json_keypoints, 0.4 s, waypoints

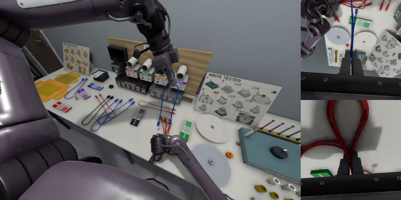R 383 61 19, 44 -3 -90, 7 100 0, 6. L 459 85 417, 4 -44 -90, 100 8 0, 3. Base. Head 24 46. Camera 128 34 654, 63 28 -72, 41 -91 0
{"right": {"points": [329.9, 64.6, 127.0, 381.7, 47.4, 19.3, 383.7, 73.6, 19.3]}, "left": {"points": [454.7, 137.4, 524.9, 470.6, 85.6, 417.2, 447.4, 83.7, 417.2]}, "base": [0.0, 0.0, 0.000], "head": [0.417, 0.804]}

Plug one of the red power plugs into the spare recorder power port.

{"right": {"points": [329.8, 63.9, 126.8, 381.7, 46.7, 19.2, 383.6, 72.7, 19.1]}, "left": {"points": [454.9, 137.0, 525.2, 469.5, 85.1, 417.5, 449.6, 83.4, 417.5]}, "base": [-0.2, 0.9, 0.000]}
